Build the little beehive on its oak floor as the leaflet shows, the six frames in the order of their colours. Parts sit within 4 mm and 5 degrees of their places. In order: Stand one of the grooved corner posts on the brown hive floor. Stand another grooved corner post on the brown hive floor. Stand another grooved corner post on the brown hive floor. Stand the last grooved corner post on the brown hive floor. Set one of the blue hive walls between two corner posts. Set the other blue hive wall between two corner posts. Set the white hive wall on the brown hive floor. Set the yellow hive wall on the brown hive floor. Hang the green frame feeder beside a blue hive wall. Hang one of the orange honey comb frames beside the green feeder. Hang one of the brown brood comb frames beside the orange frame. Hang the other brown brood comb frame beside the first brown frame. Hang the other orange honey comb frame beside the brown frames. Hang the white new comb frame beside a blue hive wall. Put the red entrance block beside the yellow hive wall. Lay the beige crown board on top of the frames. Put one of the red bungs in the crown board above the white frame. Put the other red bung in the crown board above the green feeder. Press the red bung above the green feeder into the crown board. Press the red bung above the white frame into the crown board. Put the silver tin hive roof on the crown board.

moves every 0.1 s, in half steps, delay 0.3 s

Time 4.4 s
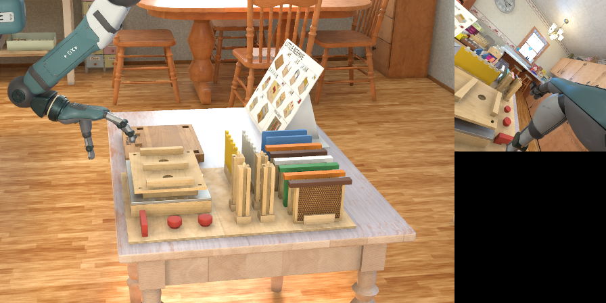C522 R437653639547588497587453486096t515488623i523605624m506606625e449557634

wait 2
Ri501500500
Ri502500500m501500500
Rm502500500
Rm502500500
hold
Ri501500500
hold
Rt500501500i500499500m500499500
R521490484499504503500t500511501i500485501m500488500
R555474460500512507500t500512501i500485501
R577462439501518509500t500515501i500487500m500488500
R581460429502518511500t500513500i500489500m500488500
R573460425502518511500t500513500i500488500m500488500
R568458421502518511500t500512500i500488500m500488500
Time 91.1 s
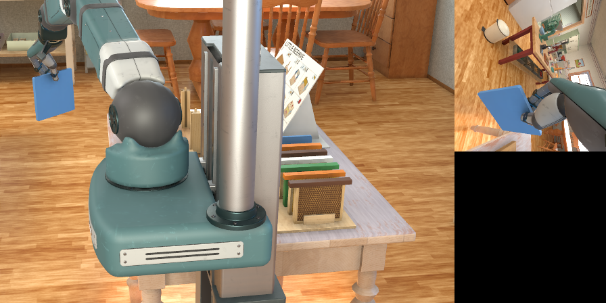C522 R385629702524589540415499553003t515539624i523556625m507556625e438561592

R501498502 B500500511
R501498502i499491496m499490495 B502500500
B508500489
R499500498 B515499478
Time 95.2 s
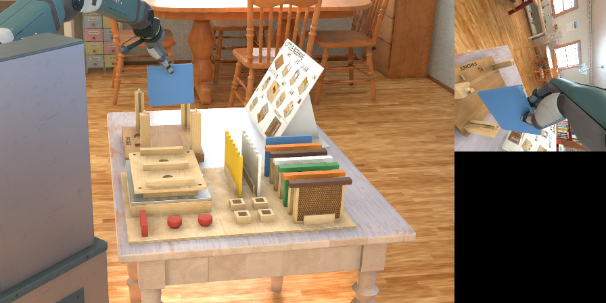C522 R465632737550585515480495598003t515539624i524556625m507556625e416564622

hold
hold
R497498499
R497498499
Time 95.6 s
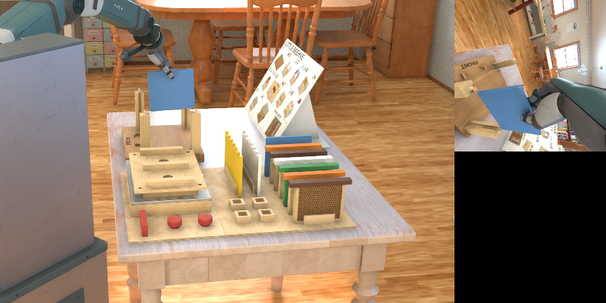C522 R465635737551585516479494598003t515539624i524556625m507556625e416566622

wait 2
R500504500
R500508500
R502510499
R501508497
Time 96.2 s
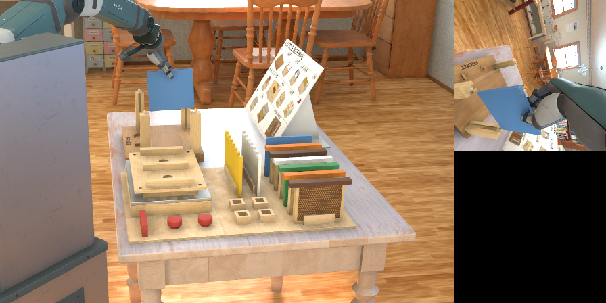C522 R465635737551585516479494598003t515539624i524556625m507556625e416565622

R495506496
R491502494t503518493i498492497m498489494
R494498490
R498498489
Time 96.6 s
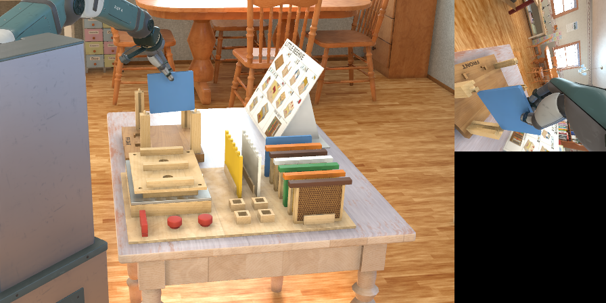C522 R465636737551585516479494598003t515539624i524556625m507556625e416566622

R501500487m500491495
R501500490
R496498493
R492498498500498500500
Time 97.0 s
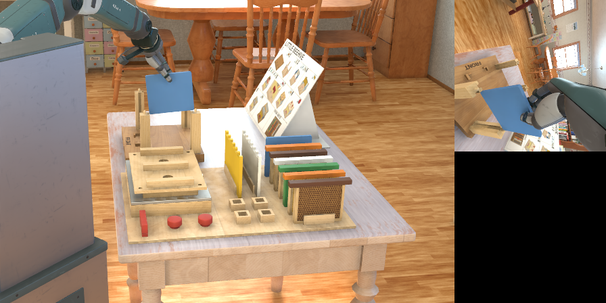C522 R464637735551585516479494598003t516539624i524557625m505556624e416563621

R489500502
R488500503
R491504501
R497508499t501518494i498491497
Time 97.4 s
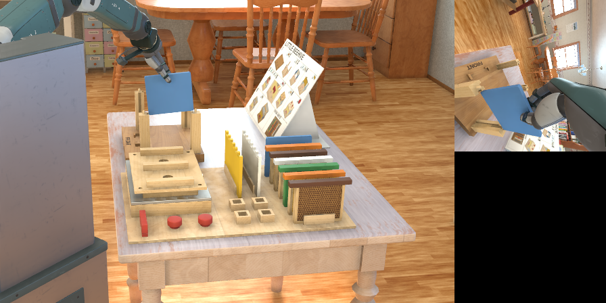C522 R463637734551585516479494598003t516539624i524557625m506556624e416561621

R500510500
R501508502
R506506501
R508506502
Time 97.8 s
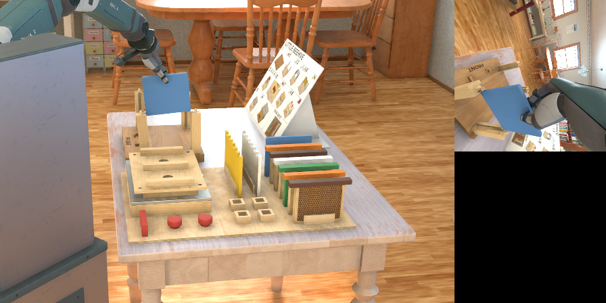C522 R461638734551585516478494597003t516539624i524557625m506556624e415561621

R507506500
R504504495
R500504493
R501506494
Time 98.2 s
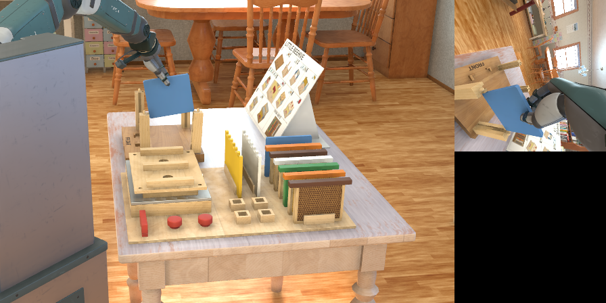C522 R462639734551585516479494598003t516539625i523557625m506556624e415563621

R502508499
R502510503
R500510504t501518492m499492497
R500508504
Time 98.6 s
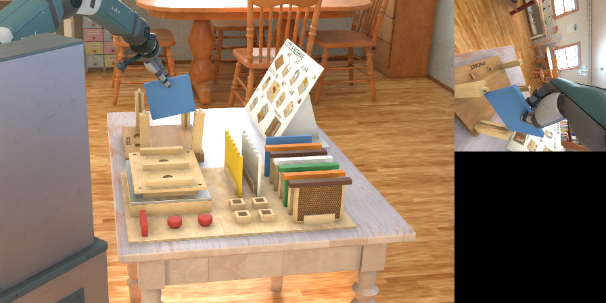C522 R463640733551584516479494598003t516538625i523557625m506555624e416563621

R502508503
hold
hold
R500486500
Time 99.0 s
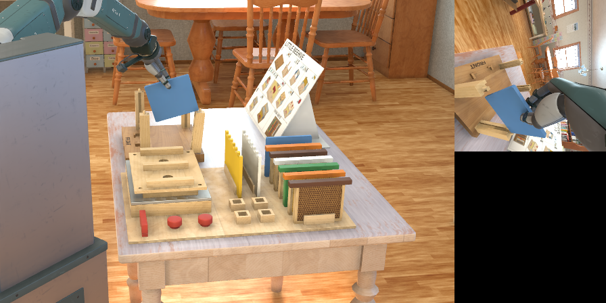C522 R463641734551584516479494598003t516538624i523557625m506555624e416564622

R498468501500500500500
R498458501
R497460499t500518493i499490496m500492496
R497476499
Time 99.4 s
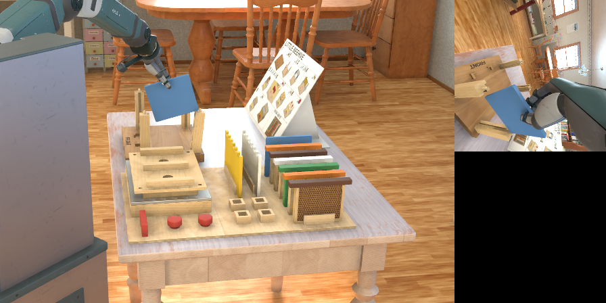C522 R463640734551584516479494598003t516538624i523557625m506555624e416564621

R500490500
hold
hold
hold
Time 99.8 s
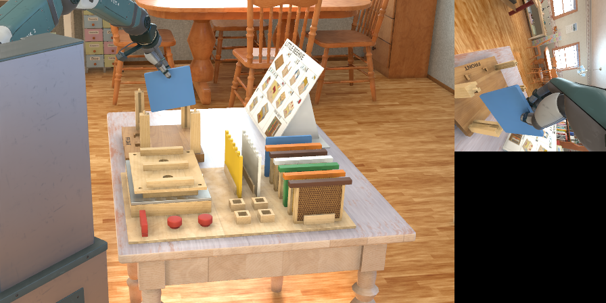C522 R463633734551584516479494598003t515539624i524556625m506556625e415560620

hold
R503502505493502504500
R508504509487504509500
R511506510483504511500
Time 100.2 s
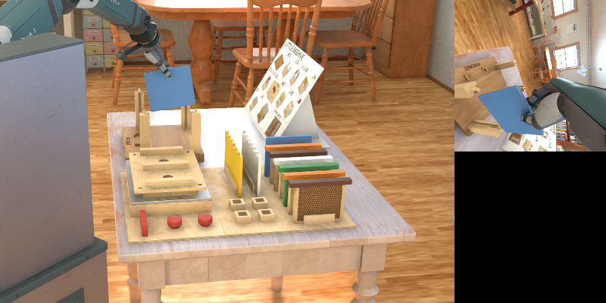C522 R463633734551584516479494598003t515539624i524556625m506556625e415560620

R509504506485504510500
R504502502490504506500
hold
hold
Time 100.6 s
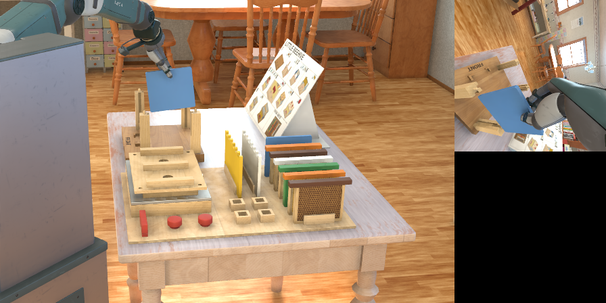C522 R464634735547588508481501598003t515539624i524556625m506556625e417568623

R500498500502500499500
hold
hold
R500504500
